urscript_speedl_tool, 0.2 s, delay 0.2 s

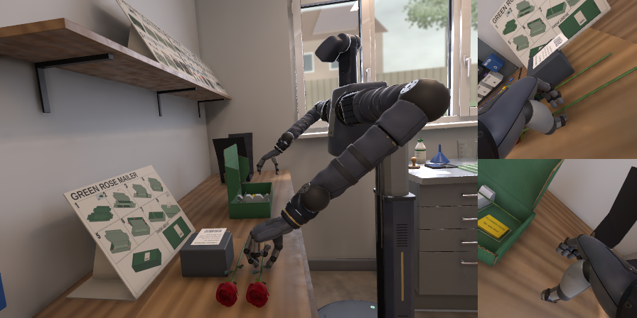R 145 290 1586, -8 100 1, -99 -8 14, 80, tips 15 -1 124, 21 94 125, 4 94 125, -12 94 122, -28 95 107. L 33 361 694, -18 98 2, 97 18 -14, 18, tips 15 -30 124, 24 -63 125, 6 -63 125, -10 -40 66, -21 -39 60. Base. Camera 393, -1 13 99, 100 8 0

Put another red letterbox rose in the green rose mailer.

speedl(in_tool([0.000, 0.000, 0.000, 0.00, 0.00, 0.00]), a=5) # right
rq_move(43) # right
set_thumb([0.000, 0.000, 0.000]) # right
set_index([0.000, 0.000, 0.000]) # right
set_middle([0.000, 0.000, 0.000]) # right
set_ring([0.000, 0.000, 0.000]) # right
set_little([0.000, 0.000, 0.000]) # right
speedl(in_tool([0.000, 0.000, 0.000, 0.00, 0.00, 0.00]), a=5) # left
rq_move(234) # left
set_thumb([0.001, -0.013, 0.000]) # left
set_index([0.000, 0.011, 0.000]) # left
set_middle([0.000, 0.014, 0.000]) # left
set_ring([0.000, 0.000, 0.000]) # left
set_little([0.000, 0.000, 0.000]) # left
set_base([0.000, 0.000, 0.00])
